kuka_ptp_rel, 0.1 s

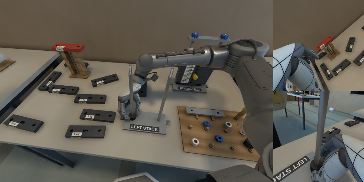R joints 74 51 -75 117 126 -60 -25, 416 -49 33, -48 -9 -87, -21 98 1, 26, tips 15 29 134, 26 72 136, 7 71 135, -11 47 60. L joints 70 101 -34 113 111 -78 14, 532 421 373, 0 0 -100, -91 42 0, 104, tips 9 10 133, 25 -112 135, 7 -113 135, -11 -113 131. Torso joints 563. Base. Head -11 47. Camera 133 -14 501, 67 -13 -73, -19 -98 0

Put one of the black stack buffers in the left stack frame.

R: GRIP(28.7)
R: SET_thumb({thumb_x -0.2, thumb_y -2.2, thumb_z 0.8})
R: SET_index({index_x 0.2, index_y 0.9, index_z 0.2})
